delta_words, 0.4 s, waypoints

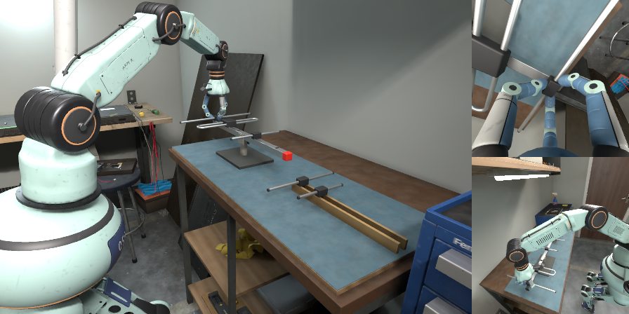R -75 269 1209, 0 100 1, -50 -1 87, 23, tips 0 -13 145, 20 11 145, -19 10 145. Base. Camera 396, 0 35 94, 100 0 0

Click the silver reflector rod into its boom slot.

R down 9 close 15t500524485i469481478m532482477 B500500500
